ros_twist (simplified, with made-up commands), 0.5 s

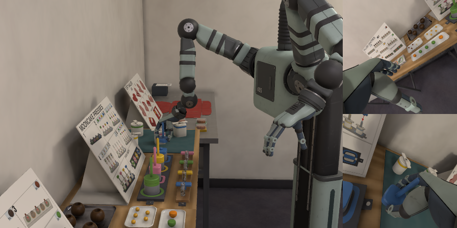R 429 -322 55, 19 15 -97, 63 -77 0, 42, tips 12 13 104, 20 67 106, 5 68 105, -8 34 49. L 307 471 273, 0 0 -100, -100 0 0, 81, tips 13 10 103, 18 -89 104, 3 -89 105, -11 -90 102. Base. Camera 805 1329 625, -23 -94 -26, -97 25 -2

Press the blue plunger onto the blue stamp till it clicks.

right_twist: {linear: {x: 0.041, y: 0.117, z: 0.063}, angular: {x: 0.00, y: 0.00, z: 0.62}}
right_gripper: {position: 0.027}
right_thumb: {thumb_x: 0.000, thumb_y: 0.000, thumb_z: 0.000}
right_index: {index_x: 0.000, index_y: 0.000, index_z: 0.000}
right_middle: {middle_x: 0.000, middle_y: 0.000, middle_z: 0.000}
right_ring: {ring_x: 0.000, ring_y: 0.002, ring_z: -0.002}
left_twist: {linear: {x: 0.000, y: 0.000, z: 0.000}, angular: {x: 0.00, y: 0.00, z: 0.00}}
left_gripper: {position: 0.081}
left_thumb: {thumb_x: 0.000, thumb_y: 0.000, thumb_z: 0.000}
left_index: {index_x: 0.000, index_y: 0.000, index_z: 0.000}
left_middle: {middle_x: 0.000, middle_y: 0.000, middle_z: 0.000}
left_ring: {ring_x: 0.000, ring_y: 0.000, ring_z: 0.000}
cmd_vel: {linear: {x: 0.000, y: 0.000}, angular: {z: 0.000}}
